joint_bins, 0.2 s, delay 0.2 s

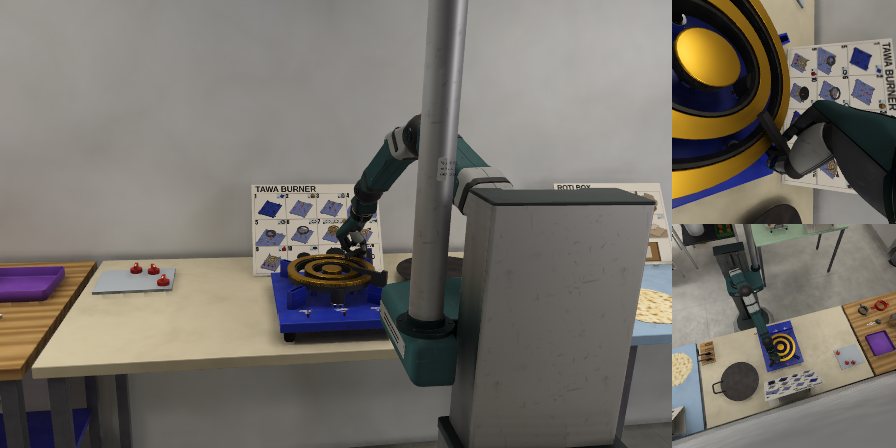R joints -11 60 66 21 -45, 765 126 929, 15 -40 -90, 67 71 -21, 12, tips 16 27 124, 16 62 125, 7 45 64. Torso joints 708. Base. Camera -855 432 1464, 96 -14 -26, -14 -99 3

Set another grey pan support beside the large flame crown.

128 119 131 134 128 44 128 128 128 128 128 128 128 128 130 128 128 128 128
